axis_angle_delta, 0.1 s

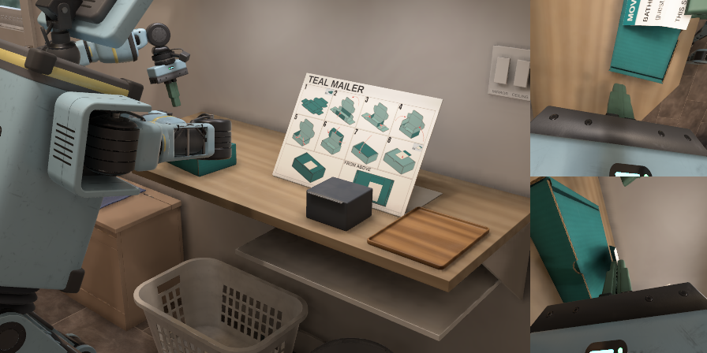R 536 176 116, 97 16 -18, 18 2 98, 0. L 618 324 146, 9 -21 -97, -100 0 -9, 0. Base. Camera -548 -1352 738, 62 68 -38, 73 -68 -2

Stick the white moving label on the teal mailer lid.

right position: -0.1 0.5 -0.9; rotation: 0.00 0.00 -1.00 0.5; gripper: 0.0
left position: 0.0 -4.1 -0.7; rotation: 0.89 0.46 0.00 3.4; gripper: 0.0
base: 0.0 0.0 0.0
